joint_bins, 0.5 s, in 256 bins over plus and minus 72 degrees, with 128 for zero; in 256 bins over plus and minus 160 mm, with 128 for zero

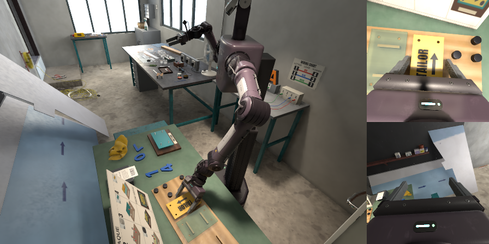R joints -12 59 61 144 -73 -9 -73, 451 -311 588, 93 23 -29, 23 -97 -2, 110. L joints 18 83 -88 91 10 -26 -63, 325 558 34, 47 32 -82, 56 -83 0, 95. Torso joints 888. Base. Camera 334 1091 878, 0 -82 -57, -100 -2 2

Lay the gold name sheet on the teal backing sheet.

128 128 128 128 128 128 128 255 128 131 129 132 127 128 128 174 128 128 128 128
